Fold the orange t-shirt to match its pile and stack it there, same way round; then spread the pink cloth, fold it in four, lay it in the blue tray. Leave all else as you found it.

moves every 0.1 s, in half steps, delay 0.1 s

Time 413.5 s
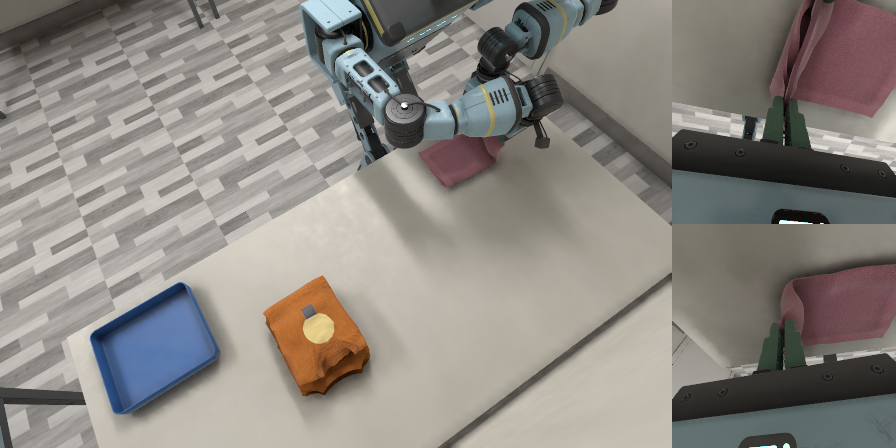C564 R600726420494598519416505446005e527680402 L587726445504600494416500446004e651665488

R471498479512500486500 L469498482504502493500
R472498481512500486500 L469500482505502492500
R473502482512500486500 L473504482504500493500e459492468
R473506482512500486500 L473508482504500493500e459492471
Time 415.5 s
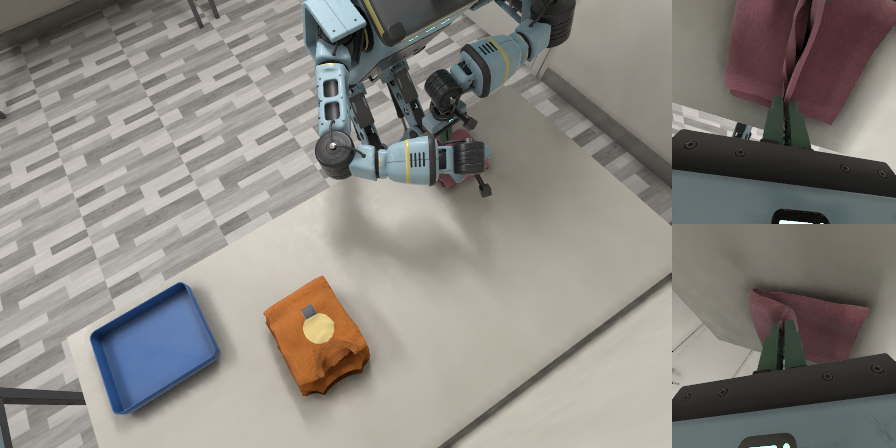C564 R577736405526585546426548453005e487698392 L564736430521598505417521447004e618669465

L499500502e509546497
R501500498 Le509560497
Le507562497
Le501558498
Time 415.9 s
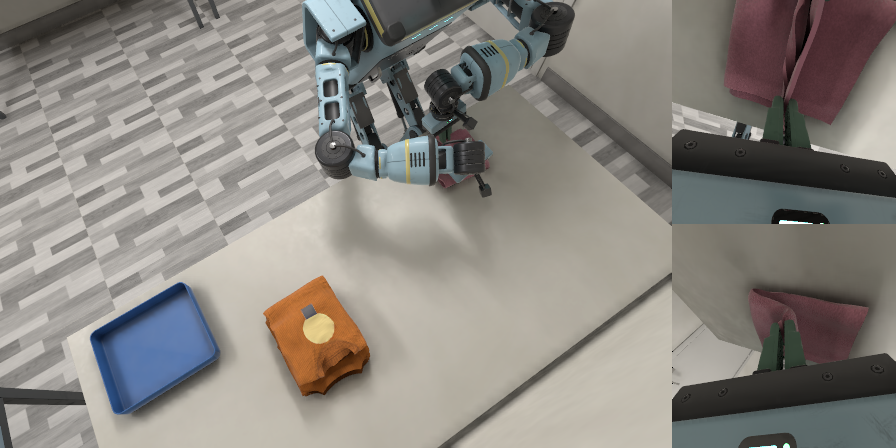C564 R577736405526585546426548453005e487698392 L564736430521598505417520447004e620677465

Le496560499
R498502496502502494500 L494502498
R493508493505502489500 L486510493
R488510490507502486500 L481510490e481496492
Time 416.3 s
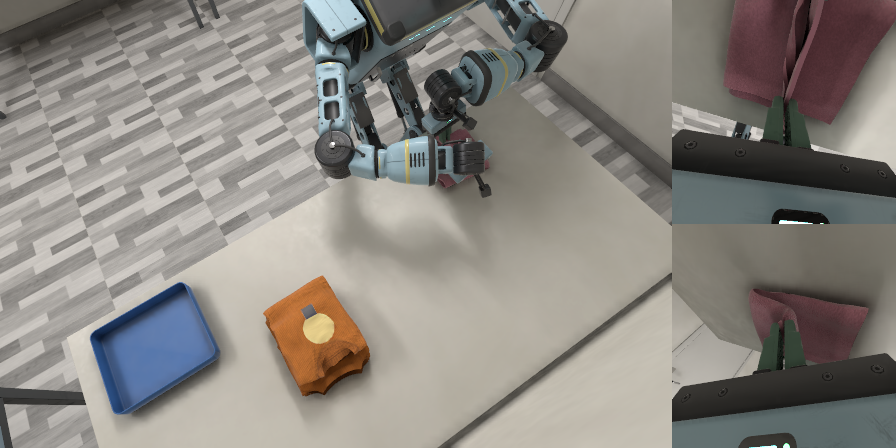C564 R577736405527585546427549453005e486698392 L564736430521598505418520447004e619688465

R488510490507502486500 L478510490
R489510491507502486500 L479510491
R489508491505502484500 L478512490
R489510491505504484500 L478512490
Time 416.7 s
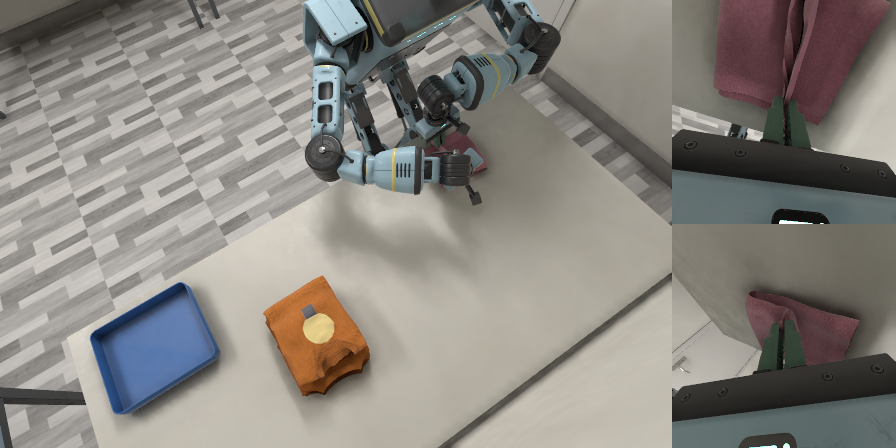C564 R574739403535579550432558456005e480702393 L560738427522598505418521447004e615688463

R490510489505504484500 L478510490
R494506491505502489500 L484508495
hold
L496500502
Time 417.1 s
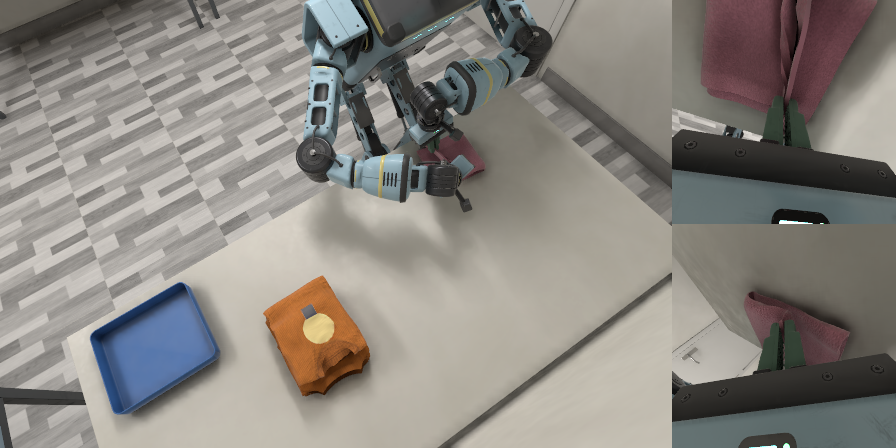C564 R572741402543573553437566460004e474705394 L556741425522597505418521447004e610689462

hold
R502498497498502499524 L496500502502500501524
R497498493 L493500500501500503500
R489500491496502502500 L489500495498500506500
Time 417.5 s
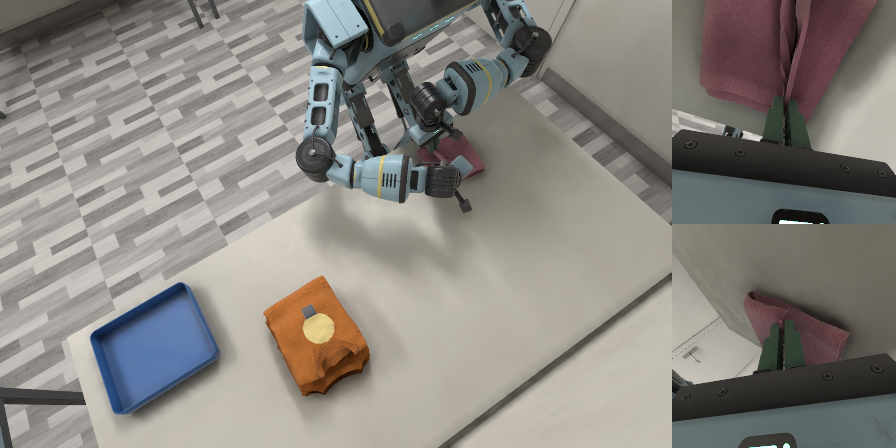C564 R572741402543573553437566460011e474705394 L556741425522598505418521447007e610689462

R485502490497500505500 L487500491495500508500
R483500489497500505500 L487500491495500508500
R483500489497500505500 L488502492496500507500
R482500491496500507500 L487502491496500507500
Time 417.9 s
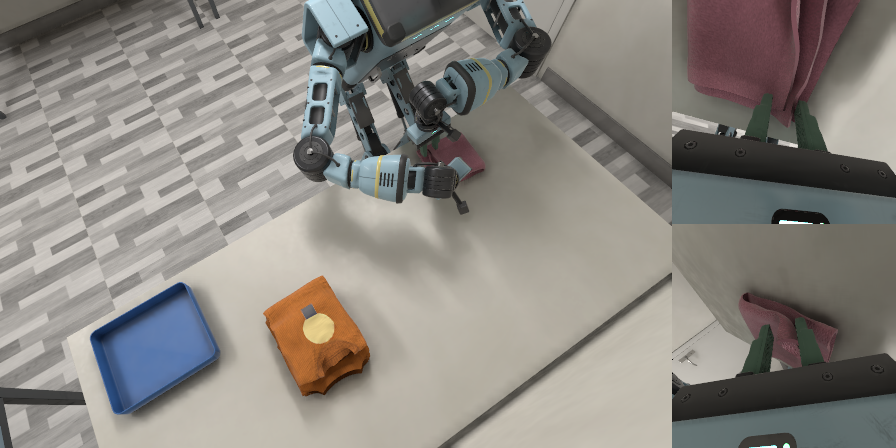C564 R569741399541575551435564458028e473704394 L553741424516599502417515447028e610690462

R482500491496500507500 L487500491495500508500
R483500489497500505500 L487500491495500508500
R488500492498500503500 L492500495
L497500498499500502500
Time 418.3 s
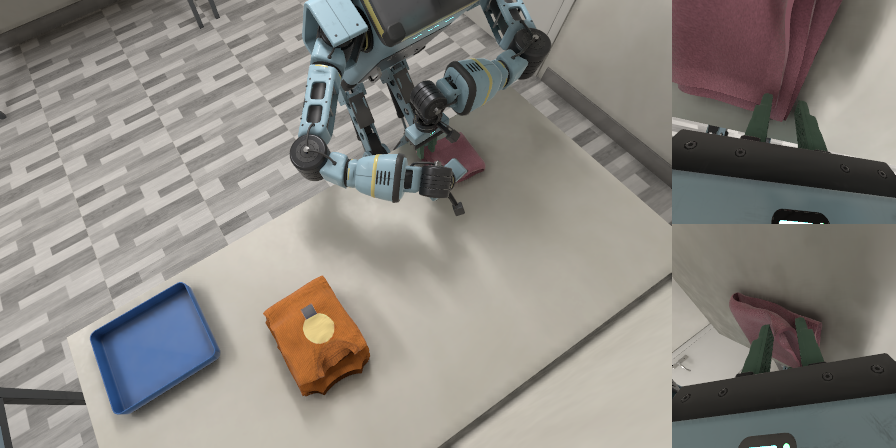C564 R565740397538579549432560457028e471703394 L550741422511599498416508447028e610691462

hold
hold
hold
R486494488496500507500 L492492495497500505500
R474488478491500513500 L484484492495500508500
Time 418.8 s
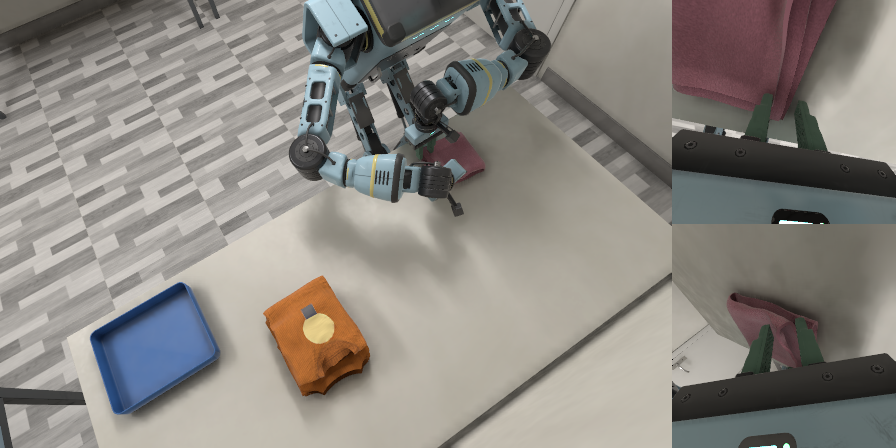C564 R564740397537579548432559456028e471702394 L550741422510599498416507447028e610691462

R474480478489500517500 L486478496493502510500
R479474481489500517500 L491474499495504508500
R485468486490498515500 L498468503496506507500
R490466489492498516500e514466493 L503464507497508505500e514480504
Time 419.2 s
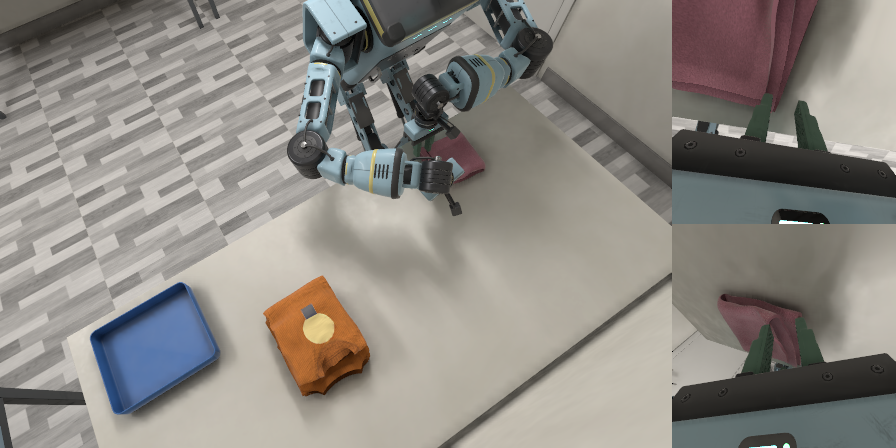C564 R559736392528586542426547453028e471697393 L547736420503600493415499448028e611690462

R492464490490500515500 L504462508497508505500e518480505
R492466490491500513500 L504466508497508505500e518486505
R494480494495500508500 L501480506498506503500e511492502
R499492497498500503500
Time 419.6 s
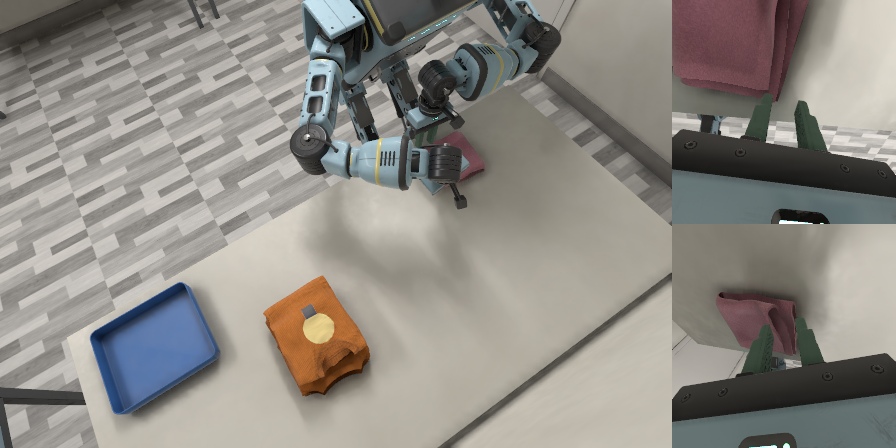C564 R557728390518591536421536450028e474691392 L547728422499600490412494453028e615686463

L500500500
hold
R501500503500500500534 L505498503500500500522
R508500510496502502500 L530492517500508500500
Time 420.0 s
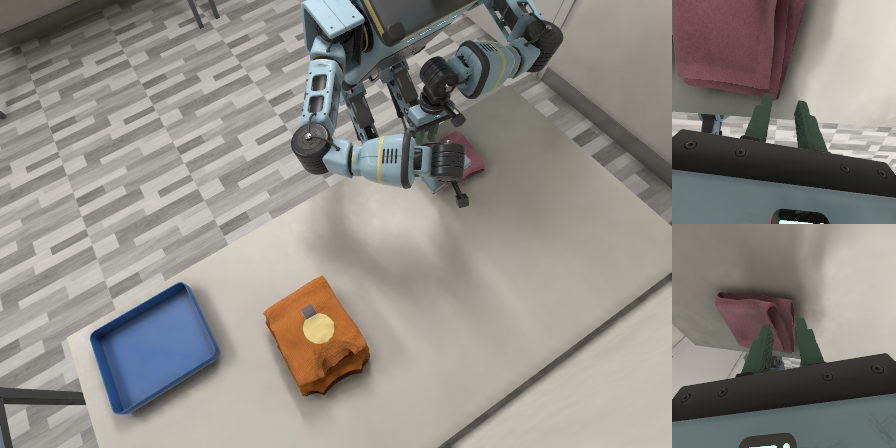C564 R557727390517592535421534449028e475690392 L548728422498599490411494454028e616686463

R516500520493502507500 L557484533501516498500
R521498526492502509500 L572480540501518498500
R521498526492504509500 L572478540501518498500
R518498524492504509500 L570480539501518498500
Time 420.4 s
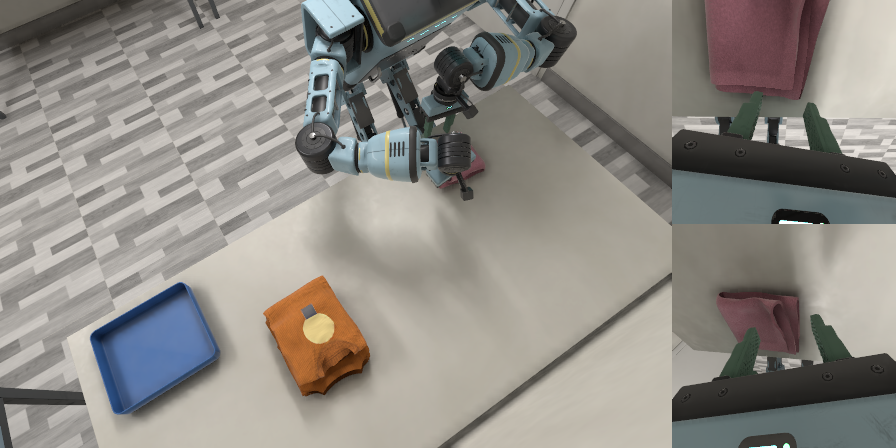C564 R560727393514594531419529449062e478689391 L558724428498599490407494462050e627686467

R519498522490504508500 L570480539499518497500e566486541
R521498523490504508500 L572480540499518497500e569466548
R521498526492502509500 L572478540499518497500e570466553
R520500525492502509500 L570480539501520498500e561482552
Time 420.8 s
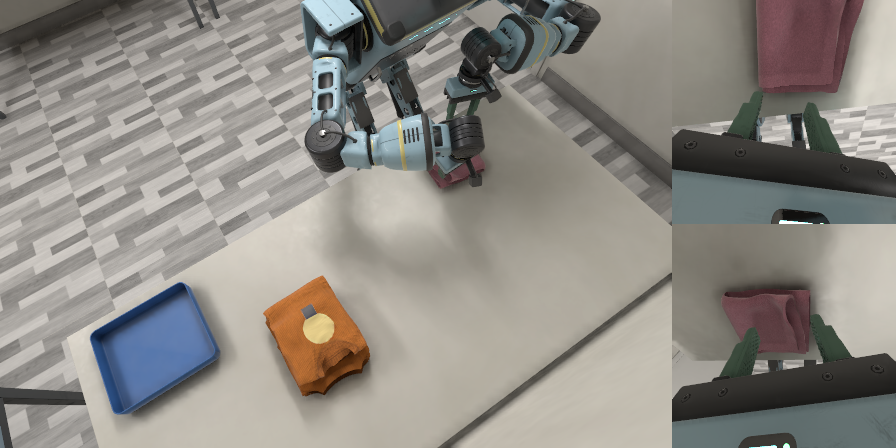C564 R564727398508597524416520450062e484687391 L574720437498599490403496476050e642682477

R520498525490504508500 L571478537501520498500e558488557
R519504529490504508500 L575480535498520496500e554496560
R520508532490504508500 L577482532497520493500e548498558
R520512532489504510500 L576484531499522494500e546498561
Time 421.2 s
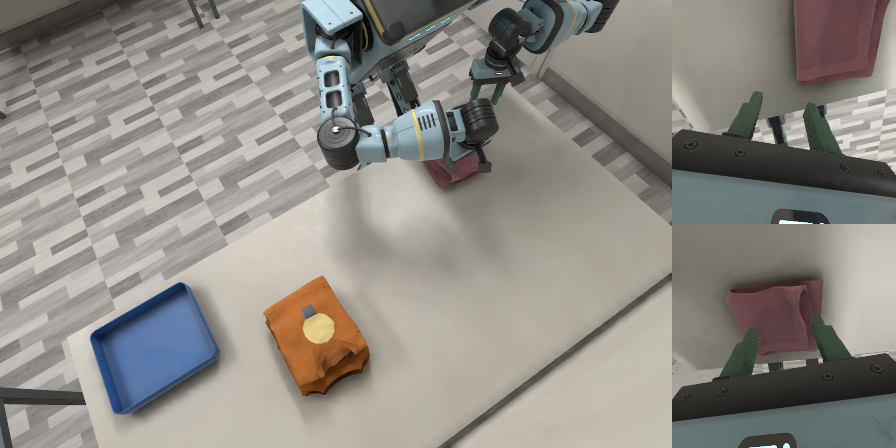C564 R569727404503599517413511451062e491684391 L590715445498599489400497491050e655679490

R522506531487502508500 L574480529497522493500e544488567
R521508533489502510500 L576482531497522493500e542474575
R520510532489504510500 L576482531497522493500e536474576
R520510532489504510500 L576482531497522493500
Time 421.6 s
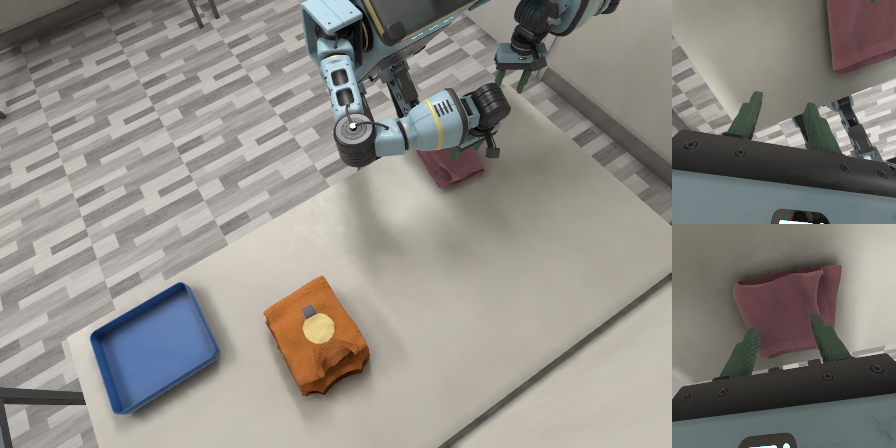C564 R574729411496600508412500453062e501683392 L607711452501599487400502508050e665677505

R520510532488504507500 L576482531497522493500
R521508530488502507500 L577480529497522493500
R520510532489502510500 L577482529497520493500
R521508533489504510500 L576482531497520493500
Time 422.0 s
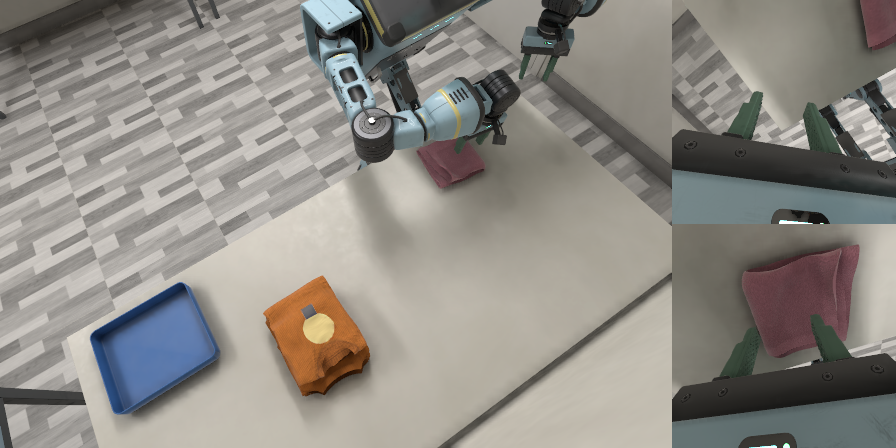C564 R578731418490600499411491456062e511682394 L624707459503599485403507525050e672676522

R521508530490504508500e547482519 L570484529497520493500
R511504519494502506500e527480513 L544490517498514496500e508498543
hold
hold
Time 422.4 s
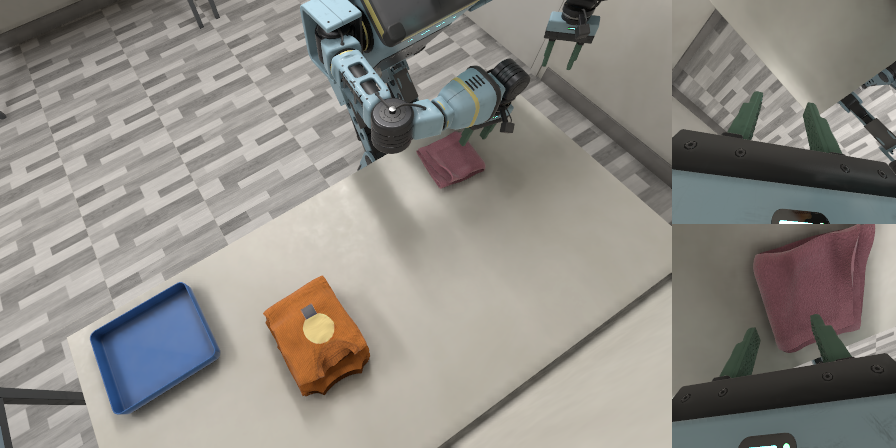C564 R582732425484598493410482459062e520679398 L638704465504598482408511538050e674677535

hold
hold
hold
R505514503500498500500
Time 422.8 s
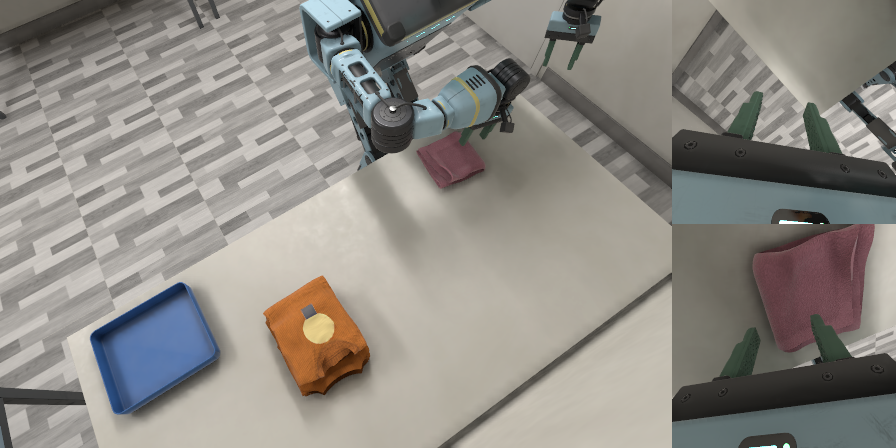C564 R582732424484598493410482459062e520679398 L638704465505598482408511538050e674677535

R508526505
R510530507500498500500
R509528508
R506530506
